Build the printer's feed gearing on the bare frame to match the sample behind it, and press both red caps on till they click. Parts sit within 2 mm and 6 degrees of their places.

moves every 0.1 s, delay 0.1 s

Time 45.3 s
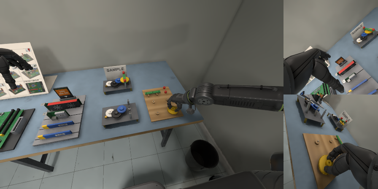C546 R541624340500600500428500570018t513524605i520554605m505555605r492534556l482533550e616551285 L401557324500600500521500402081t513510603i518411604m503410605r489410602l476412586e381513229 E488547

Rt500505500i500495500m500495500
R500500499t500501500m500499500
Rt500505498i500498499m500498499r500500499l500500499
Rt501511496i499496498m500496497r500500497l500500498
Rt501514495i499495498m500494497l501500498
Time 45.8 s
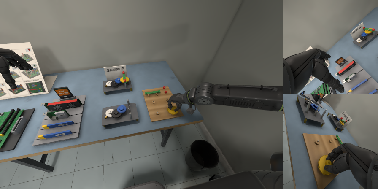C546 R541624340500600500428500570012t513526605i520550606m505552606r492534556l482533550e616551285 L402557324500600500521500402081t513510603i518411604m503410605r489410602l476412586e381513229 E488547

R500499499l501500498
R500494499i499494498m499493498r500500498l501500498
R500486499r500500498
R499474499m499493497r500500498l500500498
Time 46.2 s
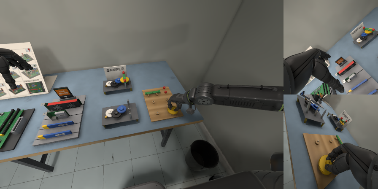C546 R541624340500600500428500570010t513528604i520550605m505552605r492534553l483533548e616551285 L401557324500600500521500402081t513510603i518411604m503410605r489410602l476412586e381513229 E488547

R496463499
R486454498r500500498l500500498
R474450497
R458457496r500500498l500501498
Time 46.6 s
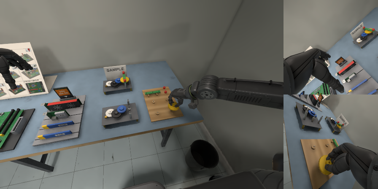C546 R540613340500600500428500570010t513528604i520550605m505551605r492534550l482533546e617549283 L401557324500600500521500402081t513510603i518411604m503410605r489410602l476412586e381513229 E488547

R446469495
R438483495e461479546
R434492494r499501499l500501499e455483548
R433498493e448485547
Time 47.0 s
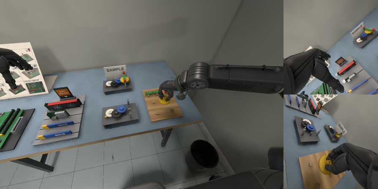C546 R524601339501600500428501570010t513528604i520550605m505551605r492534549l482534544e609543294 L401557324500600500521500402081t513510603i518411604m503410605r489410602l476412586e381513229 E488547

R433500493e444490544
R432500493e441492540
R434501493r500501499e439496535
R444506494e447502527
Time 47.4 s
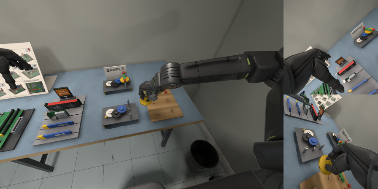C546 R501601337501600499428501570010t513528604i520550605m505551605r491534548l482535543e590539310 L402557323500600500521500402081t513510603i518411604m503410605r489410602l476412586e381513229 E488547

R458513495e459506519
R475515497
R489514498
hold
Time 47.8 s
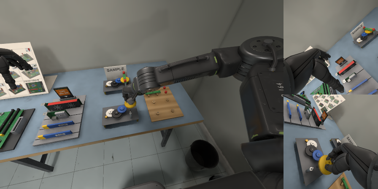C546 R485604335501600500428501570010t513528604i520550605m505551605r492535547l482535543e575539317 L402557323500600500521500402081t513510603i518411604m503410605r489410602l476412586e382513229 E488547

R501504500
hold
hold
hold
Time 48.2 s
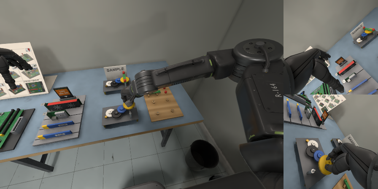C546 R483606335500600500428500570010t513528604i520550605m505551605r492535547l482535543e573541318 L402557323500600500521500402081t513510603i518411604m503410605r489410602l476412586e381513229 E488547

hold
hold
Rt500512496i498493497r500501500
R502499499
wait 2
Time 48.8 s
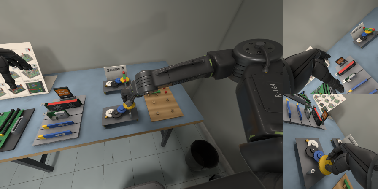C546 R484606335500600500428500570010t512528604i519549605m504551605r492536547l482535543e573541318 L402557323500600500521500402081t513510603i518411604m503410605r489410602l476412586e381513229 E488547

hold
Ri499494498l501499501
hold
hold
Rl501499501
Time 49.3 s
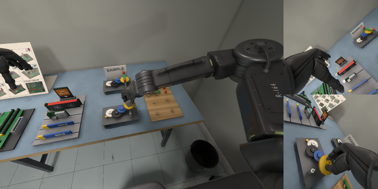C546 R484606335500600500428500570010t512528604i519549605m504551605r492536547l483533544e574541318 L402557323500600500521500402081t513510603i518411604m503410605r489410602l476412586e381513229 E488547

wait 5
R500500499
R500501498
R500503498
R500504498
R500505499
R501506499
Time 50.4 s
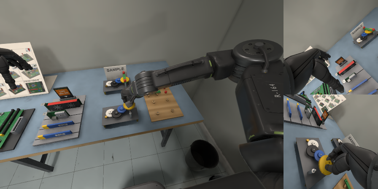C546 R484607335500600500428500570010t512528604i519549605m504551605r492536547l483533544e573542318 L402557323500600500521500402081t513510603i518411604m503410605r489410602l476412586e381513229 E488547

R501506499
R501506499
R501505499
R501505499
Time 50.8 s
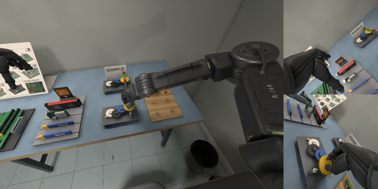C546 R483609335500600500428500569010t512528604i519549605m504551605r492536547l483533544e573543318 L402557323500600500521500402081t513510603i518411604m503410605r489410602l476412586e381513229 E488547

R501506499
R501506499
R501506499
R501505499
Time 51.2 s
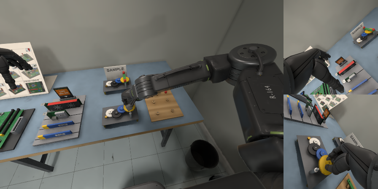C546 R483611335500600500428500570010t512528604i519549605m504551605r492536547l483533544e573544319 L402557323500600500521500402081t513510603i518411604m503410605r489410602l476412586e381513229 E488547

R501505499
R501505499
R501505499
hold
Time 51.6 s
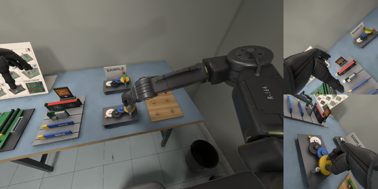C546 R483613335500600500428500570010t512528604i519549605m504551605r492536547l483533544e573546319 L402557323500600500521500402081t513510603i518411604m503410605r489410602l476412586e381513229 E488547

hold
hold
Rt500506498i499497499m500497499l500499501
R501500500t501500500i500500501m500499500l500500501
R501498499t500499500i500501500m500501500l500501500
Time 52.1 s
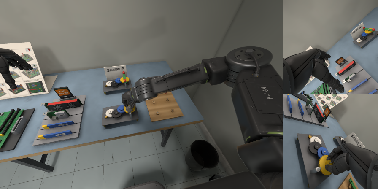C546 R483614335500600500428500570010t512527604i519549605m504551605r492536547l483533545e573546319 L402557324500600500521500402081t513510603i518411604m503410605r489410602l476412586e381513229 E488547

R501497499t500499500i500502500m500502500l500501500
R501491499t500498500i500503500m500503500
R502484500t500498500i500503500m500503500
R507475506500503500500t500495500i500506500m500505500r500498502l500500501
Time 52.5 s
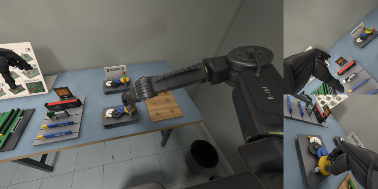C546 R483612335500600500428500570015t512525604i519552605m504554605r492536547l482534545e573546319 L402557323500600500521500402081t513510603i518411604m503410605r489410602l476412586e381513229 E488547

R514470514500507500500r500498503e511482494
R526475527500513500500i501504500m501503500r500499506l500500501e517486492
R536485539500517500500i501502500r500499505l501498503e520492491
R543494546500520500500e521499491
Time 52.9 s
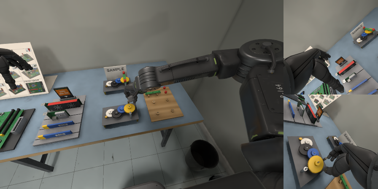C546 R489604341500600500435500576025t512521604i520558605m505559605r492534552l482533546e576541317 L402557323500600500521500402081t513510603i518411604m503410605r489410602l476412586e381513229 E488547

R545499548500521500500i500501500r500500502e518502492
R545500548501522500500l500500501e515501493
R544502548501522500500r500500501
R542510546501522500500r500500501
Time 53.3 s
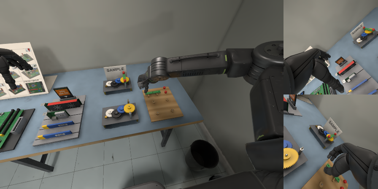C546 R503603358500600499456501590026t512520604i520559605m505559605r492534555l482532548e583541314 L402557323500600500521500402081t513510603i518411604m503410605r489410602l476412586e381513229 E488547

R538520542501520500500l500501501
R529531531501516500500
R519535519501510500500
R509530508
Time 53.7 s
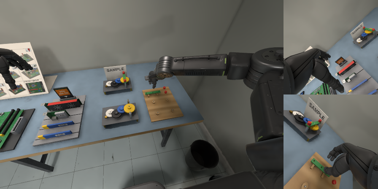C546 R515611371500600499476501597026t512520604i520559605m505559605r492534555l482532549e585544313 L402557323500600500521500402081t513510603i518411604m503410605r489410602l476412586e381513229 E488547

R503521502501502499500l500500501
hold
R500504499
R501501499500500500500
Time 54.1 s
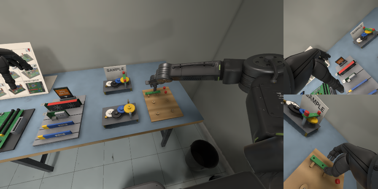C546 R517617373500600500479500598026t512520604i520559605m505559605r492534555l482532550e585549314 L402557323500600500521500402081t513510603i518411604m503410605r489410602l476412586e381513229 E488547

hold
hold
R500499499
hold
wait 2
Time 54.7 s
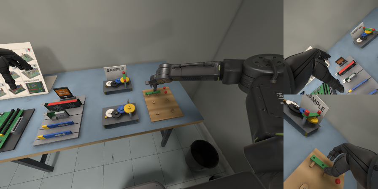C546 R517618373500600500479500598026t512520604i520559605m505559605r492534555l482532550e584549314 L402557323500600500521500402081t513510603i518411604m503410605r489410602l476412586e381513229 E488547

R500506499
R500512499i500499500m500499500e496504502
R500519499e495508503
R500520499e494509503
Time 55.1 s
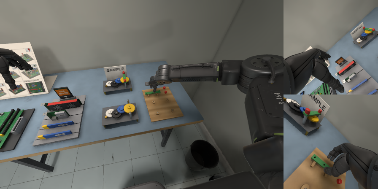C546 R516620373500600500479500598025t512520604i520558605m505558605r492534555l482532550e584550314 L402557323500600500521500402081t513510603i518411604m503410605r489410602l476412586e381513229 E488547

R500517499e495508503
R500513499
hold
hold
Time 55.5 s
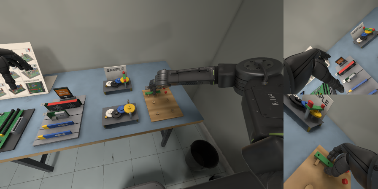C546 R516626373500600500479500598025t512520604i520558605m505558605r492534555l482532550e583552315 L402557323500600500521500402081t513510603i518411604m503410605r489410602l476412586e381513229 E488547

R501500499
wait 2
Rt501504500i500495500m500495500
hold
Rt500504500i500495500m500495500
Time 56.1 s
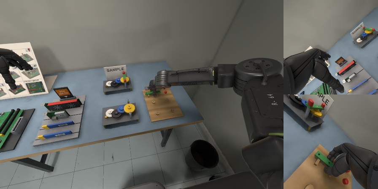C546 R516626373500600500479500598021t512522604i520556605m505555605r492534555l482532550e582553315 L402557323500600500521500402081t513510603i518411604m503410605r489410602l476412586e381513229 E488547

Rt500503500i500495500m500495500
Rt500503500i500495500m500495500
Rt500499500i500495500m500495500
Rt500504499i500498499m500498499
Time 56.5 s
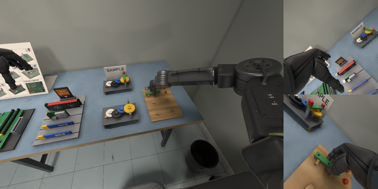C546 R516626373500600500479500598013t512524605i520550606m506550606r492534555l482532550e582553315 L402557323500600500521500402081t513510603i518411604m503410605r489410602l476412586e381513229 E488547

Rt501512496i499497498m499497497r500500498l500500498
Rt502519493i499495497m499494496l501500498
Rt502518494i498493497r500500497
R501496499t502516495i498492497m500492497l501501498
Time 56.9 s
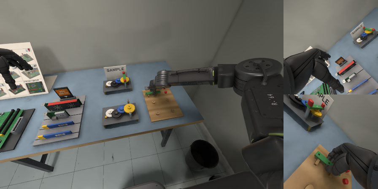C546 R516626373500600500479500598011t513527603i520551605m505550605r492534554l482533549e582553315 L402557323500600500521500402081t513510603i518411604m503410605r489410602l476412586e381513229 E488547

R501491499r500500498l501500498
R500483499500499500500i499491497r500500498l500500498
R500478499500495500500t501515495r500500498l500500498
R499474498500490500500
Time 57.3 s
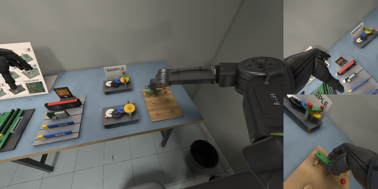C546 R516623373500600500479500598011t513527604i520550605m505550605r492534551l483533546e583552315 L402557323500600500521500402081t513510603i518411604m503410605r489410602l476412586e381513229 E488547

R498473496500484501500r500500498l500500498
R497472495500480501500
R496473493500478501500e507484495
R493475491500477500500r500501498l500501499
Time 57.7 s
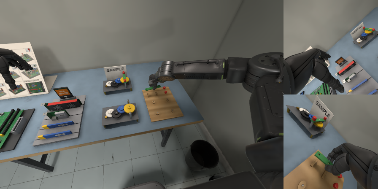C546 R515614372500600500461500592011t513527604i520550605m505550605r492534549l482533544e586547313 L402557323500600500521500402081t513510603i518411604m503410605r489410602l476412586e381513229 E488547

R490477488500477500500
R488480485500477500500
R486483483500477500500
R485486481500477500500
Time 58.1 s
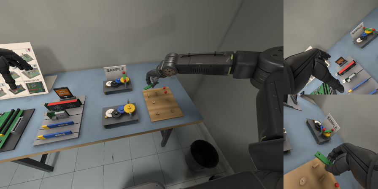C546 R512607368500600500438500578011t513527604i520550605m505550605r492535548l482534543e588543311 L402557323500600500521500402081t513510603i518411604m503410605r489410602l476412586e381513229 E488547

R484490480500477500500m499492496r499501499l500501499
R483493479500477500500
R483496478499477501500
R483497478499477501500
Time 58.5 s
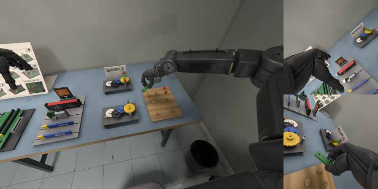C546 R506603361501600501419500558011t513526604i520550605m505550605r491535547l482535543e589542311 L402557323500600500521500402081t513510603i518411604m503410605r489410602l476412586e381513229 E488547

R483499478499477500500e492504505
R482499478500477500500e490504506
R482500478500477500500e490505506
R482500478500477501500
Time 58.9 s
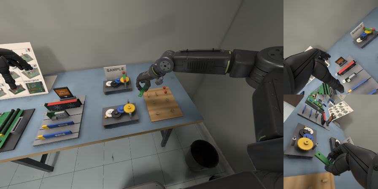C546 R500603354500600500406500534011t513526604i520550605m505550605r491535547l482535543e587543312 L402557323500600500521500402081t513510603i518411604m503410605r489410602l476412586e381513229 E488547

R483499478500477501500
R483499479500477500500
R483499478499477500500
R482500478499477500500
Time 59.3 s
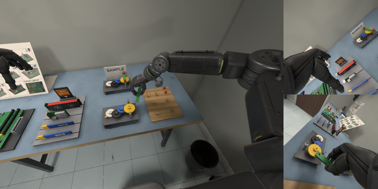C546 R494603347500600500400500508011t513526604i520550605m505550605r491535547l482535543e584546314 L402557323500600500521500402081t513510603i518411604m503410605r489410602l476412586e381513229 E488547

R483500478500477501500
R482502478500481500500e483504507
R481505476500488500500
R483508479
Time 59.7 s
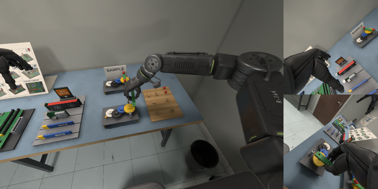C546 R488603340500600500402500482011t513526604i520550605m505550605r491535547l482535543e578549317 L402557323500600500521500402081t513510603i518411604m503410605r489410602l476412586e381513229 E488547

R489510485500498500500
R495508492
R499505497
hold
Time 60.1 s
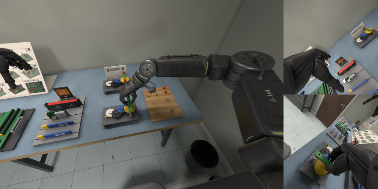C546 R484606335500600500402500479011t513526604i520550605m505550605r491535547l482535543e575549318 L402557323500600500521500402081t513510603i518411604m503410605r489410602l476412586e381513229 E488547

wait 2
Rt501515495r500501500l501499502
hold
R501500499
Rl501499501
hold
Rl501499501
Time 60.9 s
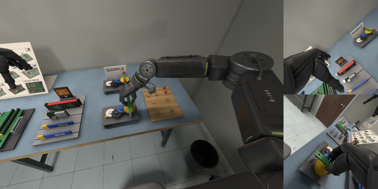C546 R484607335500600500402500479011t512526604i520550605m505550605r491536547l482533544e575549318 L402557323500600500521500402081t513510603i518411604m503410605r489410602l476412586e381513229 E488547

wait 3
R501500499
R500501499500499500500
R499503499
R499505499
R500506499500499500500
R501507499
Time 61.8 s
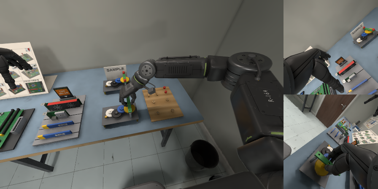C546 R483608335500600500402500479011t512526604i520550605m505550605r491536547l483533545e574550318 L402557323500600500521500402081t513510603i518411604m503410605r489410602l476412586e381513229 E488547

R501507499
R501507499
R501506499
R501506499
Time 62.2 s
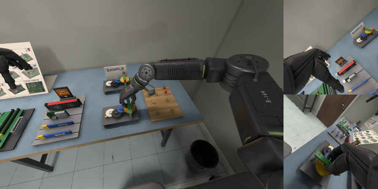C546 R483610335500600500402500478011t512526604i520550605m505550605r491536547l483533545e574552319 L402557323500600500521500402081t513510603i518411604m503410605r489410602l476412586e381513229 E488547

R501505499
hold
hold
hold
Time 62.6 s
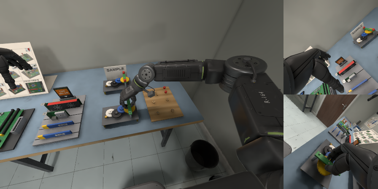C546 R483612335500600500402500478011t512526604i520550605m505550605r491536547l483533545e574553319 L402557323500600500521500402081t513510603i518411604m503410605r489410602l476412586e381513229 E488547

R501500499t501508498i499496499m500496499
R501499499t501500500i500499500m500499500
R501498499t500499500i500501500m500501500
R501496499t500499500i500502500m500502500
R501491499t500499500i500503500m500503500
R502485500500501501500t500498500i500503500m500503500
R508478504500503501500t500497500i500503500m500503500e508488497
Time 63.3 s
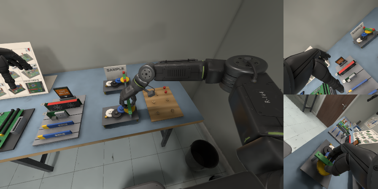C546 R483611335501600500402500478016t513524604i520552605m505552605r491536547l483533545e574552318 L402557323500600500521500402081t513510603i518411604m503410605r489410602l476412586e381513229 E488547

R516475510500507500500i500504500m500504500r500498502l500500502
R527480519500512500500m500504500r500498503
R536489525500518500500r500499505l500499502
R542496529500521500500i500501500r500499503l500500501
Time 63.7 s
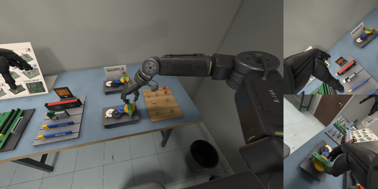C546 R488604338500600500401500485022t512521604i520557605m505557605r492534549l482533546e578548317 L402557323500600500521500402081t513510603i518411604m503410605r489410602l476412586e381513229 E488547

R544499530500522500500r500500502l500500501e529495485
R544499531500522500500r500500502l500500501
R543499530500522500500l500500501
R543499530500522499500r500500502l501500501
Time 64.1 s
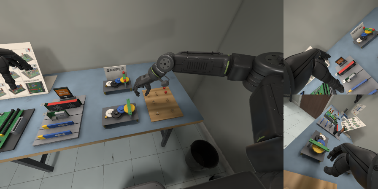C546 R502603349500600500400500510024t512521604i520558605m505558605r492534553l482532548e588547312 L402557323500600500521500402081t513510603i518411604m503410605r489410602l476412586e381513229 E488547

R543500530500522499500r500500502l501500501
R543500531500522499500
R543500531501522500500e514496489
R543501531501522500500l500501501e512496490
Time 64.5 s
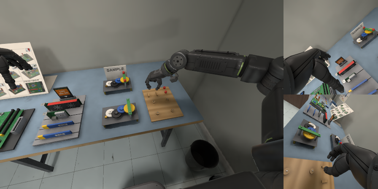C546 R516603359500600499406500535024t512521604i520558605m505558605r492534555l482532549e596547307 L402557323500600500521500402081t513510603i518411604m503410605r489410602l476412586e381513229 E488547

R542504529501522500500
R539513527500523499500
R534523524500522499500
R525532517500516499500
